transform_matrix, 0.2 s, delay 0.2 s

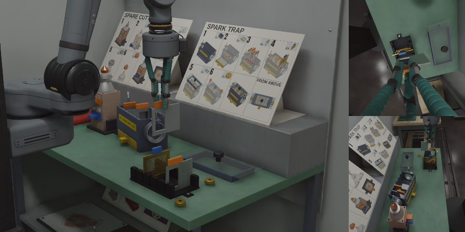R 390 -150 232, 1 -1 -100, 90 44 1, 14. Camera -563 -1228 625, 65 70 -29, 73 -68 1
matrix: -0.436 0.900 0.014 0.390 0.900 0.436 -0.008 -0.150 -0.014 0.009 -1.000 0.232; gripper: 0.014

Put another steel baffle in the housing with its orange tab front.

matrix: -0.366 0.929 0.050 0.441 0.930 0.367 -0.013 -0.046 -0.030 0.041 -0.999 0.251; gripper: 0.000
